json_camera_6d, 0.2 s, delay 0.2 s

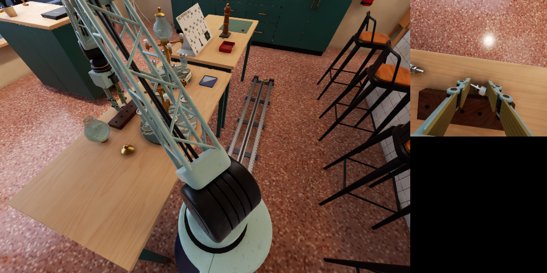R -525 -199 1052, -1 63 78, 36 -73 59, 47. Base. Camera 727, 0 -62 -78
{"arm": {"position": [-0.525, -0.199, 1.052], "rotation": [-0.933, -0.283, 0.221, 0.359, -0.726, 0.586], "gripper": 0.047}, "base": [0.000, 0.000, 0.000]}

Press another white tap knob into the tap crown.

{"arm": {"position": [-0.547, -0.204, 1.058], "rotation": [-0.933, -0.282, 0.222, 0.359, -0.727, 0.585], "gripper": 0.042}, "base": [0.000, 0.000, 0.000]}
